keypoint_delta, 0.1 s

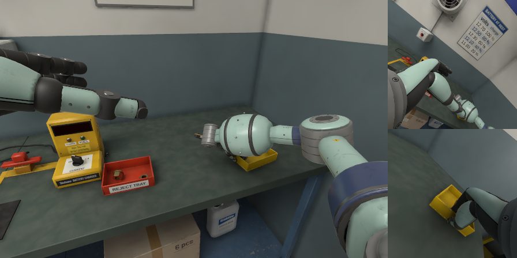R 177 496 661, 26 96 11, 75 -28 60, 0, tips 15 36 123, 20 51 125, 4 49 124, -12 48 121. L -89 59 186, 66 27 70, 71 6 -70, 96, tips 15 12 123, 21 -106 124, 4 -106 125, -13 -107 122. Camera 516, 0 48 88, 100 -1 0

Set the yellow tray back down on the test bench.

R500502500501499499501499499t500499500i501500500m500501500r501500500 L500500500
